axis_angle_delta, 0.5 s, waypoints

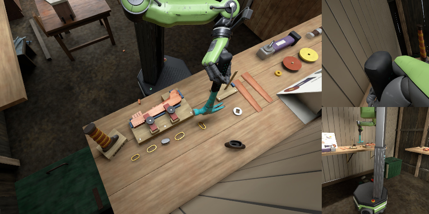R 397 -556 1137, 65 -46 -61, -60 -80 -5, 0, tips 15 40 122, 22 46 122, 6 46 121, -10 44 55. Base. Camera 314 -935 1623, -16 40 -90, 94 35 -1

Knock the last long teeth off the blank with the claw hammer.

position: -0.4 0.0 0.3; rotation: 0.78 -0.19 0.59 0.2; thumb: 0.4 3.1 -1.7; index: -0.5 -1.9 -1.1; middle: -0.2 -1.5 -1.1; ring: 0.0 -0.1 0.1
base: -2.8 0.4 -14.6
